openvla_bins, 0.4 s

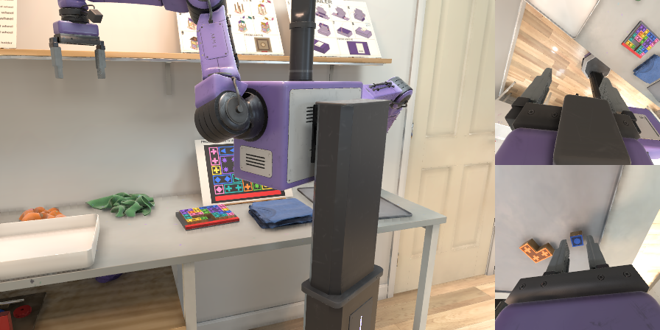R 550 99 1626, 0 97 23, 87 -11 48, 34. L -429 -235 919, 0 97 23, 72 -16 67, 94. Base. Camera 526, 0 -97 -23

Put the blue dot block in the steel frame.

128 140 129 128 128 128 93 128 128 128 128 128 128 255 128 128 128
